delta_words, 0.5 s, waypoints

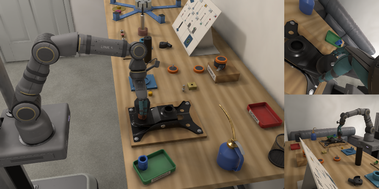R -5 692 778, -2 98 21, 7 22 -97, 75, tips 13 -4 105, 20 83 105, 5 83 105. Base. Camera 817, -1 64 77, 100 1 0

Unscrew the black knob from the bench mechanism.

R left 1 down 1 away 1 tipnear 1 cw 53 tipleft 1 close 13t499506500i500492500m500492500 B500500500
